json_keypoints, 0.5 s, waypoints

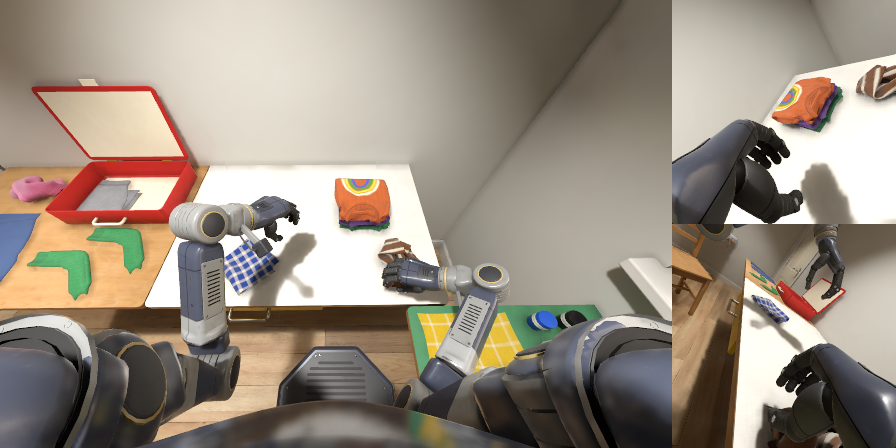R 334 -164 805, 13 35 -93, 32 87 37, 28, tips 15 25 124, 21 68 125, 4 68 125, -12 69 121, -27 71 110. L 438 131 941, 15 -10 -98, -80 57 -18, 42, tips 15 -18 124, 21 -75 125, 4 -75 126, -12 -76 122, -28 -78 109. Base. Head 0 54. Camera 105 0 1430, 58 0 -81, 0 -100 0
{"right": {"points": [318.7, -206.3, 915.9, 326.4, -185.0, 795.7, 341.6, -143.3, 813.5], "thumb": [15.1, 25.3, 124.2], "index": [20.8, 67.9, 125.3], "middle": [4.1, 68.5, 125.2], "ring": [-12.3, 69.3, 121.4], "little": [-27.4, 71.3, 109.6]}, "left": {"points": [420.2, 143.2, 1059.3, 413.0, 148.9, 935.7, 462.9, 113.7, 946.7], "thumb": [15.1, -18.1, 124.0], "index": [21.2, -75.3, 124.9], "middle": [4.1, -75.1, 125.5], "ring": [-12.4, -75.6, 121.6], "little": [-27.5, -77.8, 109.4]}, "base": [0.0, 0.0, 0.000], "head": [0.001, 0.950]}

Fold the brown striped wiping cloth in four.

{"right": {"points": [322.6, -203.7, 904.6, 330.4, -182.7, 784.3, 345.6, -140.8, 802.2], "thumb": [15.2, 24.7, 124.2], "index": [20.8, 68.0, 125.3], "middle": [4.1, 68.4, 125.2], "little": [-27.5, 71.2, 109.5]}, "left": {"points": [420.3, 142.9, 1059.4, 412.9, 148.7, 935.7, 463.0, 113.4, 946.8], "thumb": [15.1, -18.2, 124.0], "index": [21.2, -75.2, 124.9], "middle": [3.9, -74.6, 125.0]}, "base": [-0.1, 0.2, 0.000], "head": [0.003, 0.950]}
